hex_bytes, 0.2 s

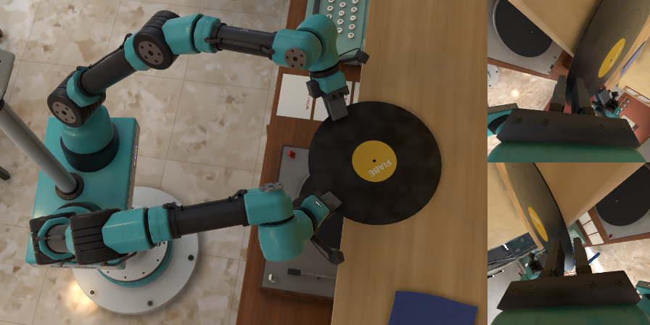R 102 1413 444, 57 61 55, -43 79 -42, 19. L 131 1412 671, 27 74 -62, 30 -68 -67, 14. Camera 2723, -6 93 36, 100 6 0

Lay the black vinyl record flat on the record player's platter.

800800800800800800D6D800800800800800800E58
